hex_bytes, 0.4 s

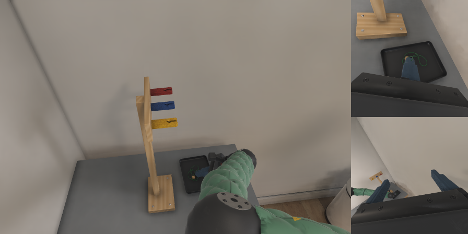R 884 157 613, -83 7 55, 56 11 82, 110. L 63 792 548, -72 65 22, 30 0 96, 0. Camera 828, -3 66 75, 100 4 0

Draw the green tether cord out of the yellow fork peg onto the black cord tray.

8008008008008008000008047FE8018017F7802ABF
